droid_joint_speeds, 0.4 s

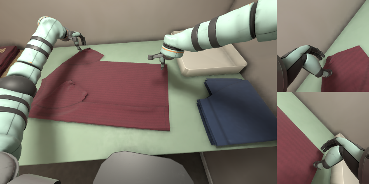R joints 123 31 -123 86 -120 46 -100, 623 -28 59, 0 0 -100, 100 7 0, 46, tips 13 10 105, 17 68 106, 4 69 105. L joints 60 54 -19 56 73 -70 22, 705 448 66, 8 0 -100, -100 -4 -8, 45, tips 13 -10 104, 18 -68 105, 3 -68 105. Torso joints 175. Base. Camera 182 14 475, 52 11 -85, 15 -99 -3

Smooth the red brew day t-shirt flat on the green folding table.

[-0.11, -0.06, 0.00, -0.17, 0.03, -0.04, -0.06, 0.43, 0.000, 0.000, 0.000, 0.000, 0.000, 0.000, 0.000, 0.000, 0.000, 0.27, -0.18, -0.06, -0.60, 0.00, 0.05, -0.33, 0.43, 0.000, 0.000, 0.000, 0.000, 0.000, 0.000, 0.000, 0.000, 0.000, 0.000, 0.000, 0.000, 0.000]
